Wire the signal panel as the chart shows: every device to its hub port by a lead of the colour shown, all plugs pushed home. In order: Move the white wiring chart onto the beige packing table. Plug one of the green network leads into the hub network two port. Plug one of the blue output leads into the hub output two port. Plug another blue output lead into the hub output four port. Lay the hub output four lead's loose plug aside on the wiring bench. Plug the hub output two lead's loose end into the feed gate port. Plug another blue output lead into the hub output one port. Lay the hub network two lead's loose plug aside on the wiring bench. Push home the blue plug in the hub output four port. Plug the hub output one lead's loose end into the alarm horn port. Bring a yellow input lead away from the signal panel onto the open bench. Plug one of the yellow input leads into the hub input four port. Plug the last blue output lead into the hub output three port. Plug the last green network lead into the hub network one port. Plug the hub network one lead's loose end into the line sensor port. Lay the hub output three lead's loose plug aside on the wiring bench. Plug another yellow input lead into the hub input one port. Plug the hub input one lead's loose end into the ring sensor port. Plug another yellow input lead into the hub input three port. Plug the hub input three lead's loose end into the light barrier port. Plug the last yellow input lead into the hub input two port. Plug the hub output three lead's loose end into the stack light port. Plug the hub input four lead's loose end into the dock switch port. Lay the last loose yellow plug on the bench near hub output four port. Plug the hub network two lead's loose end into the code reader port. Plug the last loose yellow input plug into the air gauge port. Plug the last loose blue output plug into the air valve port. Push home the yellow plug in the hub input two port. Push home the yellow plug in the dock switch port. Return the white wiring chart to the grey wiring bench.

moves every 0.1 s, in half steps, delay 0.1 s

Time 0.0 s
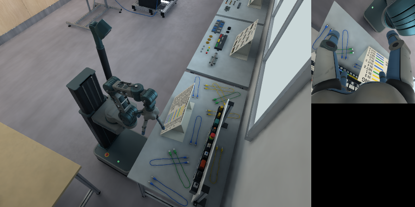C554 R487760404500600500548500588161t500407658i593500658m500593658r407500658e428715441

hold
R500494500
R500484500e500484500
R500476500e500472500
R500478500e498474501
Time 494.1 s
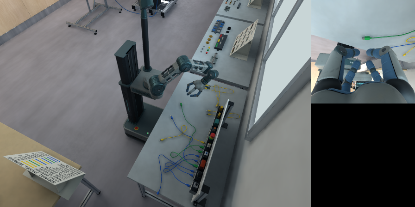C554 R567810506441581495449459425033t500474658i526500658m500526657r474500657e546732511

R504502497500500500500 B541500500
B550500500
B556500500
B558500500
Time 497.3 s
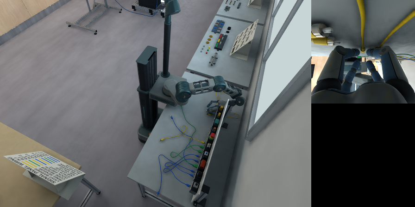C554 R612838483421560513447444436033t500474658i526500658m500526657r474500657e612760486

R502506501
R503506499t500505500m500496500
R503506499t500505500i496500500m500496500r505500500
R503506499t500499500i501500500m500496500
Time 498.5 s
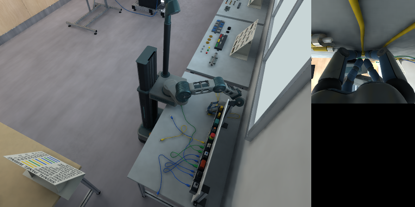C554 R613840483421560513447444437014t500481657i519500657m500514654r487500655e612762486

R500486500500498500500
R501472503501496498500t500504498i495500498m500501500r499500500
R505460509499490497500t500502499i496500499m500503501r497500501
R509442513500480496500
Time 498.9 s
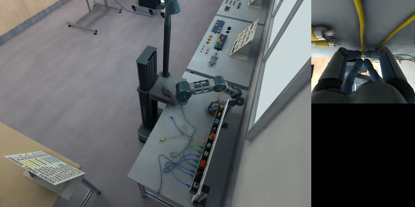C554 R613837483421561512448444436014t500481657i520500657m500514654r488500655e612759487

R514430513499474493500
R513438511499474493500t500503499
R512454508501474494500i495500498m500499500
R511460510501474494500t500504498i494500497r501500499
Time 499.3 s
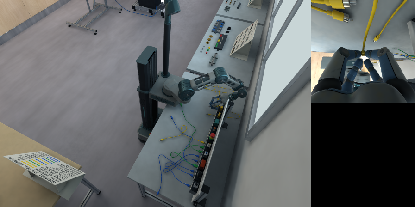C554 R615824484424564499456446428017t500481657i520500657m500517655r485500655e612741493

R512456512499470493500t500505498i493500497m500497499r502500499
R509452509499464493500
R512454508501462494500r502500499
R514456507501462494500
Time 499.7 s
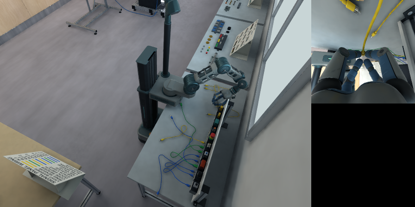C554 R619815486430569484468450420015t500481657i520500657m500515655r486500655e616732508

R513458504501462494500i493500497e483468549
R515458505500460496500e478470549
R519460507502460496500e478476545
R521462503501462498500e479480539
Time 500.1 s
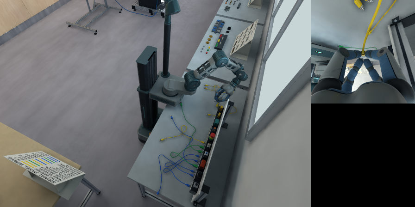C554 R622806486441574467489452413014t500481657i520500657m500514654r487500654e611725518

R520462501501464498500e479482534
R521464502501462498500e475480532
R521468502500462500500
R521470502500462500500
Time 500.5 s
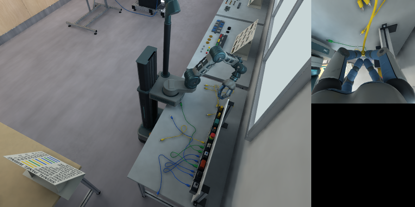C554 R627797486454575454513454412014t500481657i520500657m500514654r487500654e606720525

R522472500501462498500t500503499i494500497m500501501r499500501
R521472502501462498500t500502499i496500498m500503501r497500501
R520474501500462500500
R521476499500462500500r498500501
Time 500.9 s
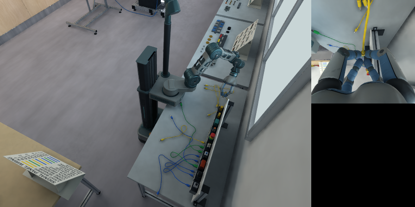C554 R632791486469576443537454419015t500481657i520500657m500515655r487500655e599716528

R521476499501464498500
R521474499501464498500
R519474498500462500500
R520474496500462500500
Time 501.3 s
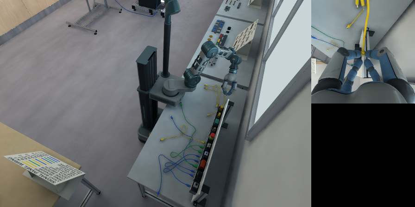C554 R637786486486576437557454432018t500481657i520500657m500517655r484500655e590712527

R520474496500462500500
R519472498500462500500
R519470498500462500500t500503499i494501498m500499500r501500500
R517468497501464498500i494501497r502500499
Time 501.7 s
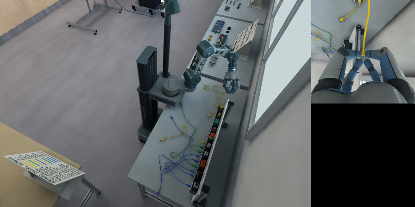C554 R642780485504576436575455451018t500481657i520500657m500517655r484500656e581709523

R517468497499464497500t500504498i493501497m500498499
R515468496496464498500t500505498i492501497m500497499r503500499
R512466497496462498500r502500499
R512466497495462497500
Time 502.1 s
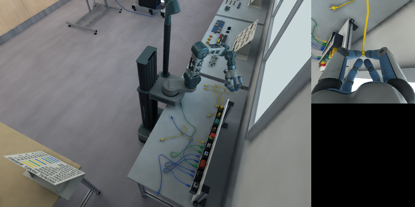C554 R646773485522576438584453473016t500481657i519500657m500515655r486500655e571708518

R511466496493464497500
R510464498493464497500
R510460498494464495500
R509456495495464493500
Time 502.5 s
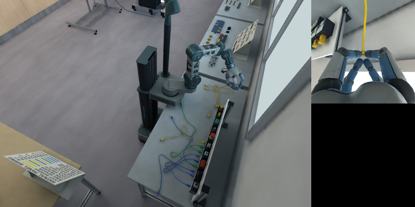C554 R649766485540572444587451500014t500481657i519500657m500514654r488500654e560708512

R508450497493464492500
R509440495492466489500
R509422495492470489500
R509406495493476488500
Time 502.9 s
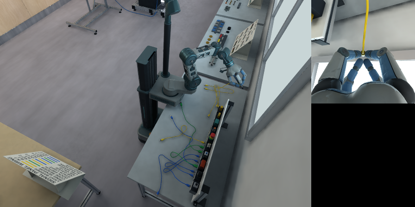C554 R652755484558566453581447525014t500481657i519500657m500514654r488500654e549711504

R506396496493480488500
R504392497493484488500
R501394498493488488500t500504498i493500496m500501500r499500500e502500501
R498394499493490488500
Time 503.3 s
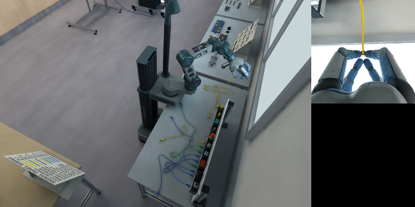C554 R653733484570559460571442541014t500481657i519500657m500514654r488500654e545713502

R496394498494492488500
R496396500494494488500
R496406503494496490500m500499500r501500500
R497420501495498491500
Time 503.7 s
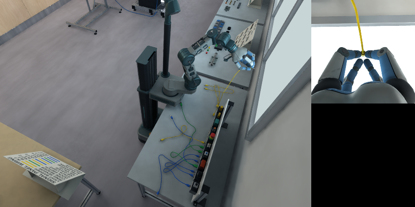C554 R653710484578551463563439548015t500481657i519500657m500515654r487500654e548711506

R498454499
R500484500499502497500
Rt500503499i494500497m500501500r499500500
Rt500502499i496500498m500503501r497500501
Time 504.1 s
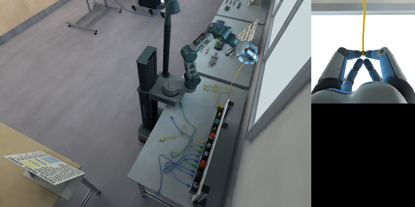C554 R652699484580547463560437549014t500481657i519500656m500514654r488500654e552710512

hold
B494500500
B481500500
R495498502 B466500500
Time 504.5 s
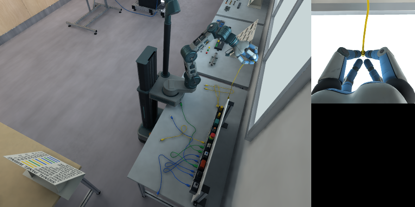C554 R652699484580547462560437549017t500480657i520500657m500516655r485500655e551710512

B455500501
Rt500503499i497500499 B451500501
B455500500
Rt500498501i504500502m500504502r496500502 B466500500
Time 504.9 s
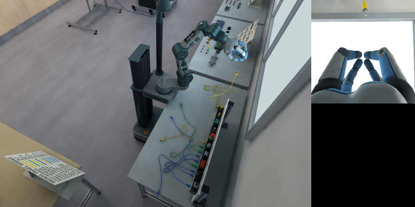C554 R635699492580547462560437549015t500483656i516500655m500516655r485500655e535710519

Rt500499500i502500501m500502501r498500501 B482500500
Rt500502499i498500499m500497499r502500499
Ri495500498m500495498r505500498
Rt500503499m500495498
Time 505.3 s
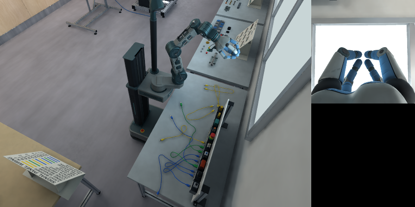C554 R626699496580547462560437549017t500483656i518500656m500518656r483500656e526710523

hold
Rt500496502i505500503m500505503r494500503
Rt500499501i501500501m500501501r498500501
Rt500501499i498500499m500498499r502500499
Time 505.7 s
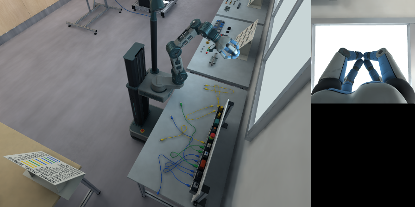C554 R627699495580547462560437549011t500485656i514500655m500514655r487500655e526710523

Rt500499500i501500500m500501500r500500501
Rt500502500i497500499m500497499r503500499
Rt500502500i497500499m500497499r503500499
hold
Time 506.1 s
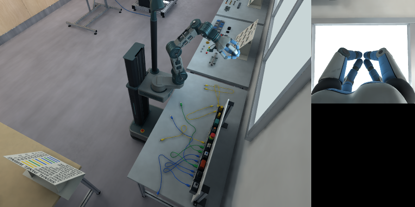C554 R627699495580547462560437549013t500484656i515500655m500515655r486500656e526710523

Rt500498501i504500502m500504502r497500502
Rt500501500i500500501m500500501r501500500
Rt500497502i504500503m500504503r496500503
Rt500498501
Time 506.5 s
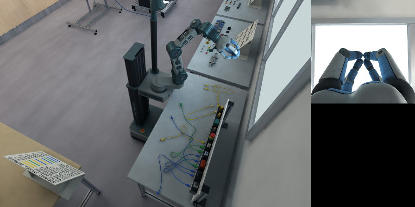C554 R627699495580547462560437549011t500485656i515500656m500515656r486500656e526710523

Rt500498501
Rm500501500
Rr499500500
hold
